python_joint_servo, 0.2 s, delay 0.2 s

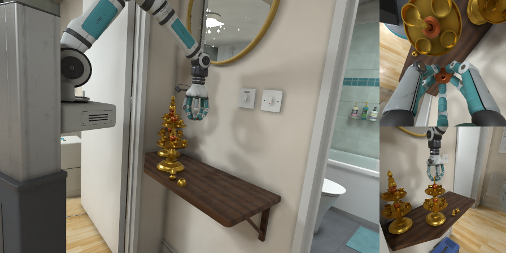R joints 27 23 104 1 54 18, 524 -231 265, -1 1 -100, 71 -71 -1, 31, tips 0 -22 146, 22 -7 146, 14 19 146, -15 20 146, -22 -7 146. Torso joints 732. Base. Camera -397 -694 384, 87 46 -16, 48 -87 9
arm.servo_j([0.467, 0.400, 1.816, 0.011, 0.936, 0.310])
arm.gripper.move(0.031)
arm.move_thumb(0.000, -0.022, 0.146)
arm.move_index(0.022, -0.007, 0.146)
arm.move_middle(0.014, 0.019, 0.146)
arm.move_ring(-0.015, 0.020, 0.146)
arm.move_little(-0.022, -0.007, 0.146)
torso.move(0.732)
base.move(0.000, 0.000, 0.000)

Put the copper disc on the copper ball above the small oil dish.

arm.servo_j([0.372, 0.187, 1.926, 0.006, 1.036, 0.243])
arm.gripper.move(0.016)
arm.move_thumb(0.000, -0.009, 0.140)
arm.move_index(0.005, 0.000, 0.137)
arm.move_middle(0.004, 0.005, 0.137)
arm.move_ring(-0.004, 0.005, 0.137)
arm.move_little(-0.004, -0.004, 0.137)
